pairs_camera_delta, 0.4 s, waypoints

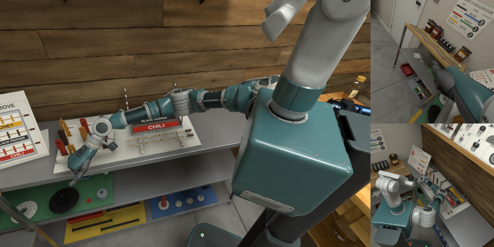R -392 215 757, -11 86 50, -69 29 -67, 0, tips 54 100 78, 23 47 56, 5 45 53, -12 42 47, -29 43 48. Base. Camera 760, 7 -74 -67

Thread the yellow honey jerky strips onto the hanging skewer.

position x=-7 y=-7 z=+7 rotation rx=+0.2 ry=+0.3 rz=-0.2 index index_x=+0 index_y=+2 index_z=-1 middle middle_x=+0 middle_y=+2 middle_z=-1 ring ring_x=+0 ring_y=+1 ring_z=-1 little little_x=+0 little_y=+1 little_z=+0 | base forward=+0 left=+0 turn_left=+0.0
